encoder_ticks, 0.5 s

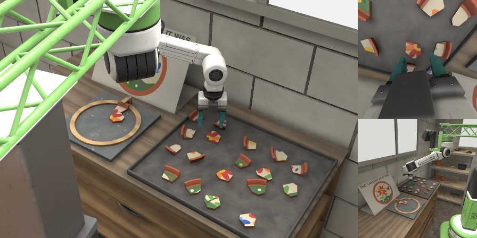R joints -40 72 113 99 -67 -72 94, 713 -96 924, -1 1 -100, -34 94 1, 62. Torso joints 594. Base. Camera -504 -438 1970, 72 27 -63, 36 -93 1
1593,2863,3330,3175,1281,1225,3117,62,594,0,0,2048

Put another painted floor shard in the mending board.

1617,2833,3340,3137,1306,1245,3125,62,595,0,0,2048
